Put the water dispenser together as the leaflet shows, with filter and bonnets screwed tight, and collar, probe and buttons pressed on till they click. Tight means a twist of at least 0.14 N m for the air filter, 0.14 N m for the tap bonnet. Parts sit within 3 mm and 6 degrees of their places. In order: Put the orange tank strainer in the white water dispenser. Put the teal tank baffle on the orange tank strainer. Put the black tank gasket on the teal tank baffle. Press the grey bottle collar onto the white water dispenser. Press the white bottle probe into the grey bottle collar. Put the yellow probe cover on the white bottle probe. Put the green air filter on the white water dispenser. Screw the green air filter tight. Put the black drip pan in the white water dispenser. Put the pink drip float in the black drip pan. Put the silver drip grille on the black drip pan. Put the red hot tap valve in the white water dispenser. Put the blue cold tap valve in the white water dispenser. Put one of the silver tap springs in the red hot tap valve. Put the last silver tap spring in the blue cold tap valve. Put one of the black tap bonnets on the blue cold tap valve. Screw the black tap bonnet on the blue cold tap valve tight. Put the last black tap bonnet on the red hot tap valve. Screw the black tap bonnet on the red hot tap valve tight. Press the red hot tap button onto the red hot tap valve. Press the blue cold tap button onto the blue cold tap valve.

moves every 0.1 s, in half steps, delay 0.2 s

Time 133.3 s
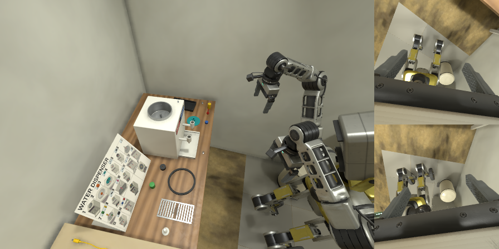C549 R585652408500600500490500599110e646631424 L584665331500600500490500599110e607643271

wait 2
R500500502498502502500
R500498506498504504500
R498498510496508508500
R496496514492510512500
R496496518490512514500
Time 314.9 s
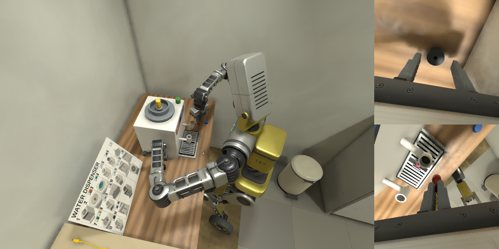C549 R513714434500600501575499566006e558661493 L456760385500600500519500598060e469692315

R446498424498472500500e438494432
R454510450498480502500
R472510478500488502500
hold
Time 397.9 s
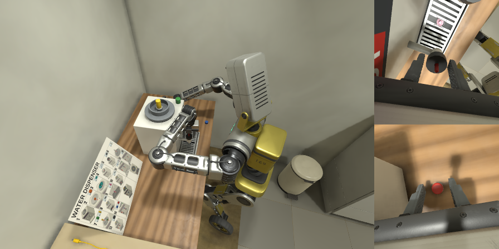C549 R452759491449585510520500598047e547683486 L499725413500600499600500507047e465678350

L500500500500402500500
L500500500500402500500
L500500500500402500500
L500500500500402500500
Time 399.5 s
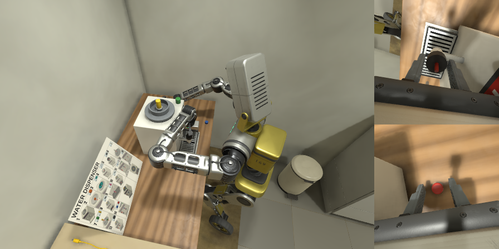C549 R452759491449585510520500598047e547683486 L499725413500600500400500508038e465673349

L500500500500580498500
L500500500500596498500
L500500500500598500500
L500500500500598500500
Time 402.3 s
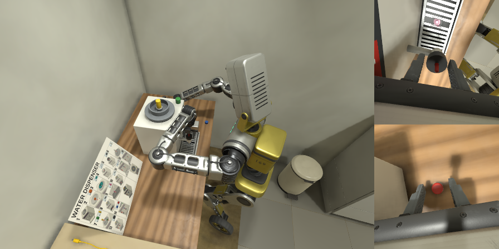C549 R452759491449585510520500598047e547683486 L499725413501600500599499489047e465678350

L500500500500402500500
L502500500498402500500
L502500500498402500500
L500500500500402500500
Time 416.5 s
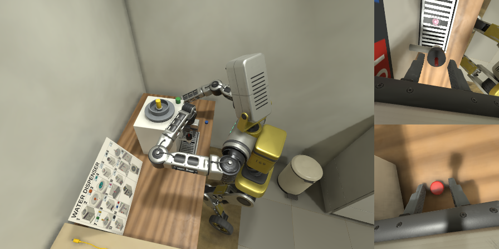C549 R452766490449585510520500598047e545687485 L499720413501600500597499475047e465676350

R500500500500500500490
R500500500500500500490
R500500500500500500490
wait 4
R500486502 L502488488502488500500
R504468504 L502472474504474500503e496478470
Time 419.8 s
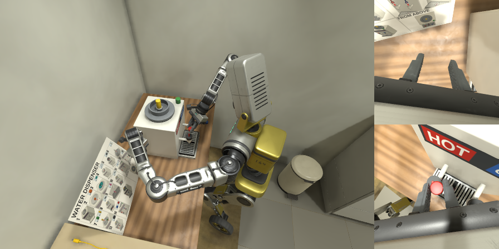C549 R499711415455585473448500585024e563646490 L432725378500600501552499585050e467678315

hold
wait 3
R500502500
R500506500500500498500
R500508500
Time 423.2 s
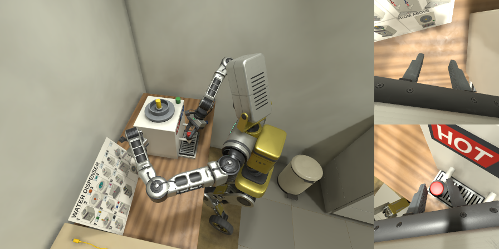C549 R497718412455585471444499583037e557650488 L432725378500600501552500585050e467678315

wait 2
R500494500500500498500
R500486502500500496500
R520478520502512494500
R552474548506530490510
R568490574508542486500
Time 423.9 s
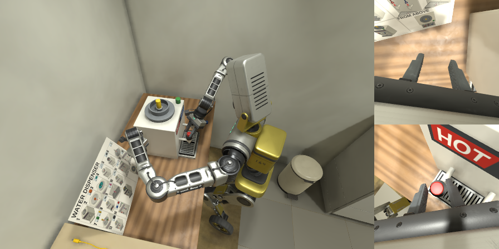C549 R497716412457585471444500583036e557649488 L432725378500600501552500585050e467678315

R564514592506544484500e570490526
R554534600506544482500
R546546602504542480500
R540554600504538480500
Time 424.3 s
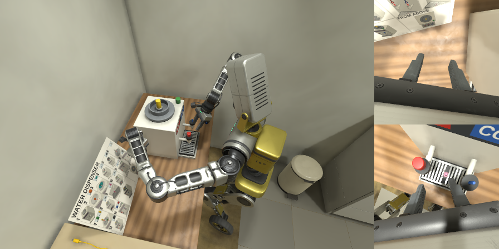C549 R510714427459590487469500595046e571645493 L432725378500600501552500585050e467678315

R538560598502532480500
R536564594502528480500e548536524
R534568590502524480500
R534572584500520480500e538554520
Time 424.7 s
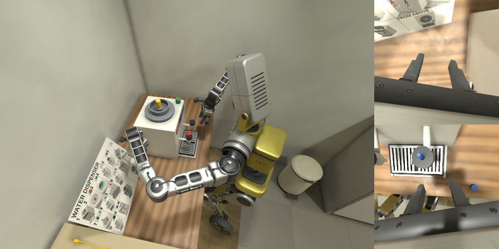C549 R519725449471596499497501600046e583652500 L432725378500600501552500585050e467678315

R532576582498516480500e534560518
R532582576498512480500e522558512
R532586566498510480500e510554508
R528582546498508482500e502552506
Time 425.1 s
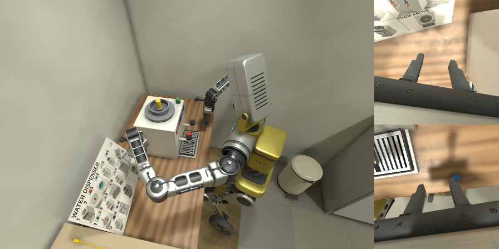C549 R526741468485599501513500599046e592663504 L432725378500600501552500585050e467678315

R524568524500504486500
R516544508500502492500
L500500500
R500502500
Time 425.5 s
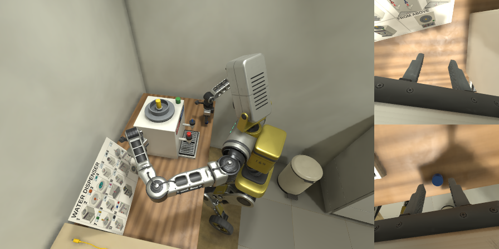C549 R533759479500600500519500598046e593674505 L432725378500600500552500585050e467678315

hold
hold
hold
R498514498
R498526496
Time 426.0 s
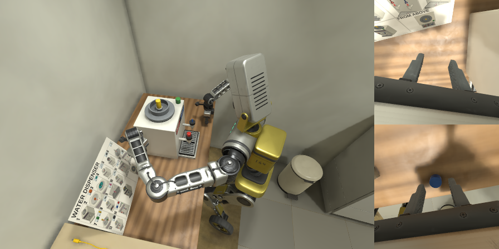C549 R534761479500600500519500598046e592675505 L432725378500600501552500585050e467678315

R500526498
R500520500
R500512500
hold
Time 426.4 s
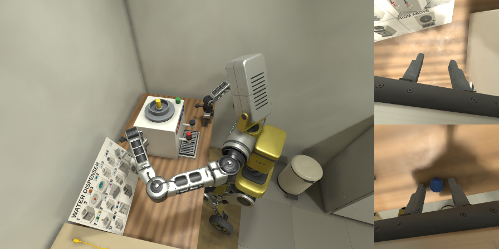C549 R533766479501600500519500598046e591676505 L432725378500600501552500585050e467678315

hold
R500500500500500500460
R500500500500500500460
R500500500500500500460
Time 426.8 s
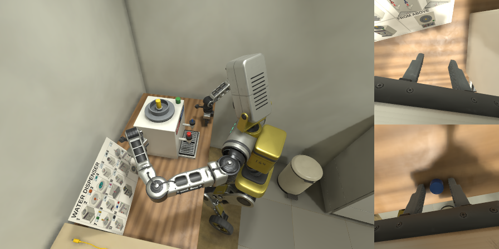C549 R533767479501600500519500598046e590677505 L432725378500600501552500585050e467678315

R500500500500500500490
R500500500500500500490
R500500500500500500490
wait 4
R498484500
R496464498
R488436486500494500500
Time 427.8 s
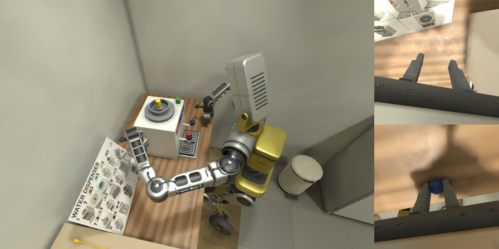C549 R533767479501600500519500598025e590677505 L432725378500600501552500585050e467678315

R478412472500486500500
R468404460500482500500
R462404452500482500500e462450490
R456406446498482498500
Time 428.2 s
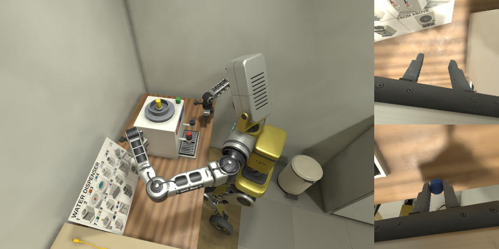C549 R531754476500600500514500599025e591672505 L432725378500600501552500585050e467678315

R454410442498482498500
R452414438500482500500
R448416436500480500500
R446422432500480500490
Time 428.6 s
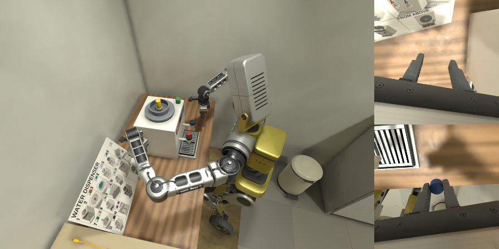C549 R521733464501600500500500600025e580662502 L432725378500600500552500585050e467678315

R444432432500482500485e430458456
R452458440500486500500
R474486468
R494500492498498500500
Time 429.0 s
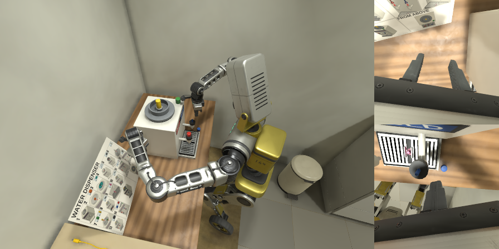C549 R510715449501600501485500599000e565652494 L432725378500600500552500585050e467678315

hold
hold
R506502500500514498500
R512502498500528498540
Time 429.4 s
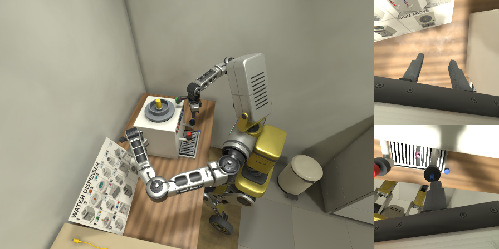C549 R506713445501600500482500598000e561651491 L432725378500600500552500585050e467678315

R520504498500540498540
R524504498500552496540
R524506500500556496517
R524506500500556496500e518488504
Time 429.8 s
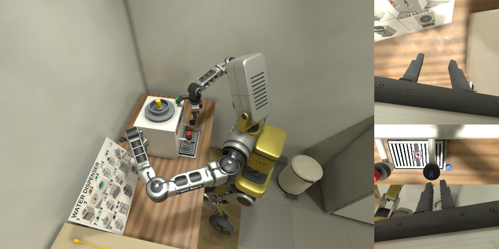C549 R509714445502600500501500600030e562651492 L432725378500600501552500585050e467678315

R526508500498556496500e520488504
R524508500498556498500
R524508502498556498500
R522508504498556498500
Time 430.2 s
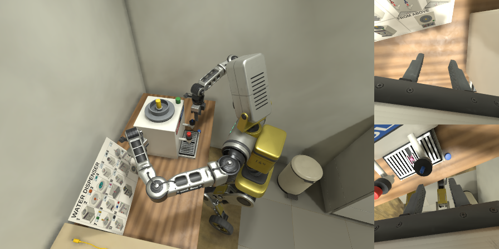C549 R514715444505600498543500590047e566649492 L432725378500600501552500585050e467678315

R522508506500556498500
R520510506500556498500e522492506
R518512506498554498500e522494506
R518512508498554500500e524498508
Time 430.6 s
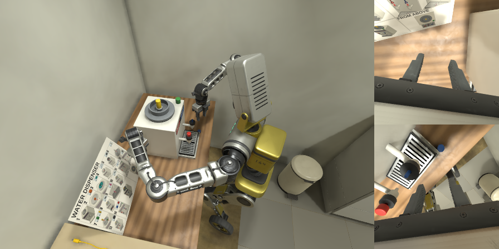C549 R519717445504600495577500564047e571649495 L432725378500600501552500585050e467678315

R516514510498556500500e526500508
R514514510500556500500
R512516512500556500500
R510516512500556500500
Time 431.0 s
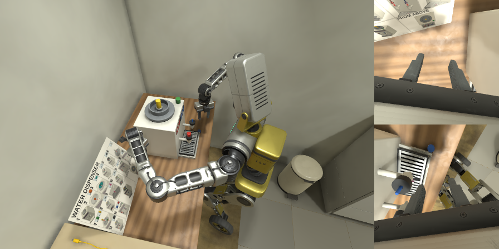C549 R523720447502600492597500526047e576648496 L432725378500600501552500585050e467678315

R508518514500556500500
R506518512502556500500e512496502
R504520512502556500500e508494500
R504520512502556498500e504496500
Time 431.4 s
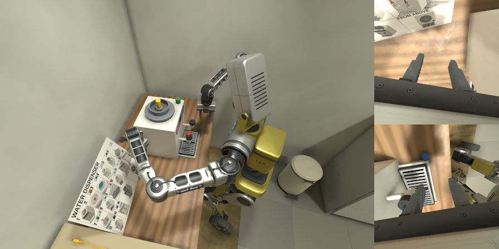C549 R526724450499600492599500483047e580648498 L432725378500600501552500585050e467678315

R502520514502556498500e500498500
R500520512502556498500
R500522510502556498500e496518506
R498522510502556498500e494520506
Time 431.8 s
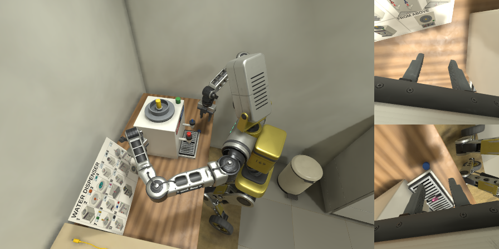C549 R526728453496600495582500443047e581648497 L432725378500600501552500585050e467678315

R498522512502556498500
R498522510504556496500e486514502
R498522508502556494500e484522504
R496522508502554496500e484516502
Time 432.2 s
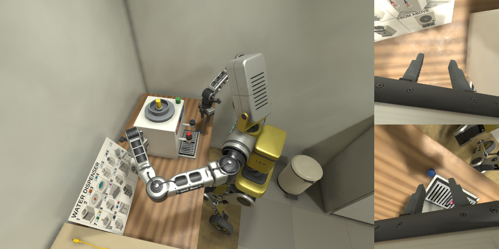C549 R526733455496600498551500414047e580650498 L432725378500600501552500585050e467678315

R496520506502554496500
R496522504500556494500
R496522504500556494500
R496522504500556494500
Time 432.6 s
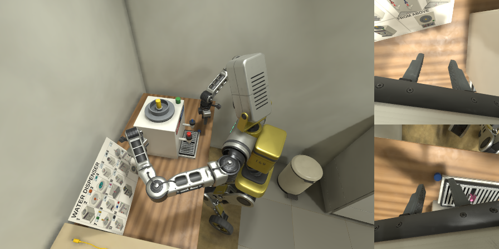C549 R525738457500600500511500401047e576654499 L432725378500600501552500585050e467678315

R494522504498556492500e488526504
R494522502498556492500e490532506
R494520502496554494500e492522502
R494520500496554494500e492512500
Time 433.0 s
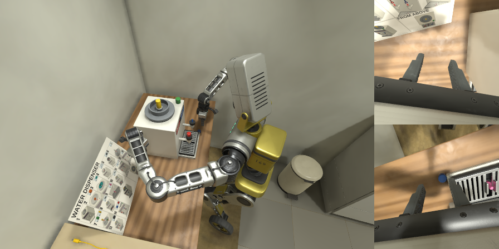C549 R524743457505600498468500405047e573657499 L432725378500600501552500585050e467678315

R494522500496556494500e492514500
R494522498494556494500e496514502
R494520498492554494500e502512504
R492520498492554496500
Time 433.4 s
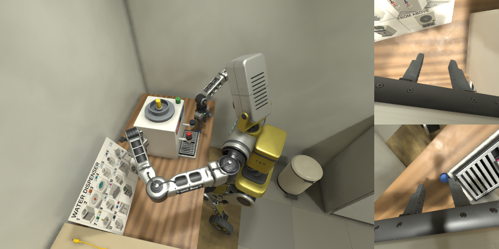C549 R523748458509599491428500431047e571662499 L432725378500600501552500585050e467678315

R492520498492554496500
R490520498492554498500
R490522496492556498500e514530510
R490520496492556498500e520532512
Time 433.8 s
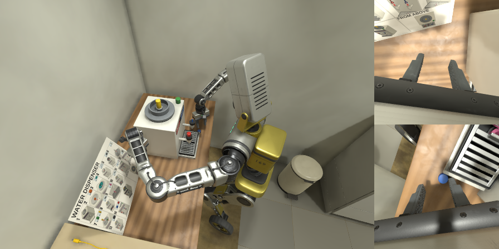C549 R521752457507598483408500462047e572665500 L432725378500600501552500585050e467678315

R490520498490554500500e518522508
R488520498490552502500
R490516496492544500500
R494510498494534500500
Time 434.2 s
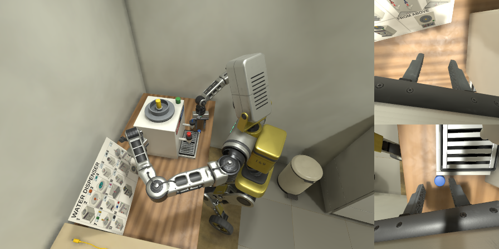C549 R519757456499597475400500503047e575670502 L432725378500600501552500585050e467678315

R496506500498518500500
hold
hold
hold
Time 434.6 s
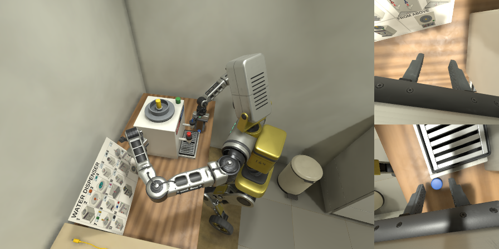C549 R518760456492596472404501529047e577672503 L432725378500600501552500585050e467678315

R502516500500500502500
R502532498
R502532498
R500524500
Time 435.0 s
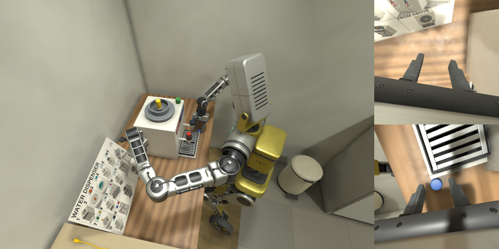C549 R517761456491596472404500529047e577673503 L432725378500600501552500585050e467678315

R502514500
hold
R500502500
R500500502500500500460
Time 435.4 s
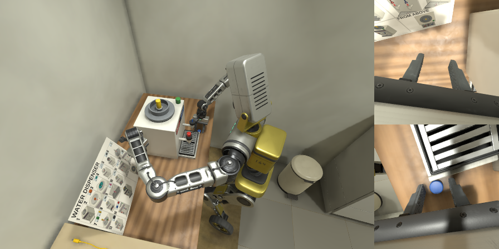C549 R518766456491596472404500529047e575675503 L432725378500600501552500585050e467678315

R500500500500500500460
R500500500500500500470
hold
hold
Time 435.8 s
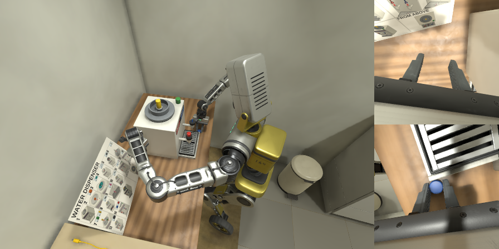C549 R518767456491596472404500529025e575676503 L432725378500600501552500585050e467678315

hold
R500486502
R502470504500502500500
R506444504500510500500
R510420502498518500500
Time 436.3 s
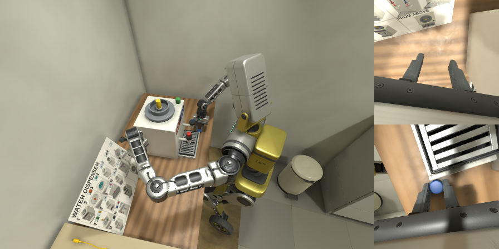C549 R518765456491596472404500529025e576675503 L432725378500600501552500585050e467678315

R504404496498522500500e538452502
R494400492500522498500
R484402488500518498500
R476402486500512500500
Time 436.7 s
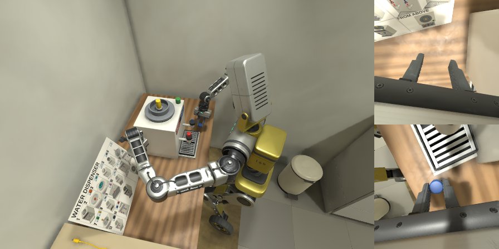C549 R519746456487595473409499542025e583667504 L432725378500600501552500585050e467678315

R468404482500504500500
R462408478500496500500
R456414470500490500500
R454424464500486500500
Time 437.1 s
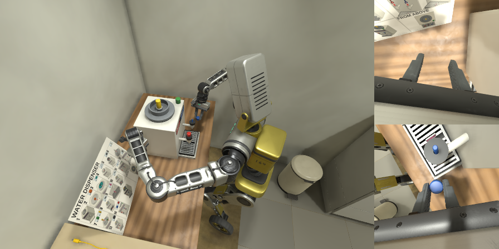C549 R513725453485595474412500548025e584658502 L432725378500600500552500585050e467678315

R466458458500486500500e452472476
R480492460500488500500e460484480
R490506476
hold
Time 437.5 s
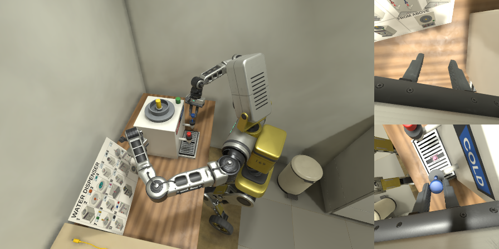C549 R505712444489596473408500539025e574651497 L432725378500600501552500585050e467678315

hold
R502500500
hold
R500502500
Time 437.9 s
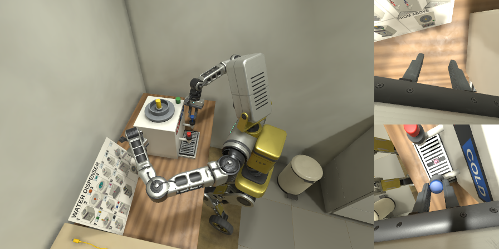C549 R504713442489596473408500538025e571650495 L432725378500600501552500585050e467678315

R502506500
R502508500
R500510500
R500512500
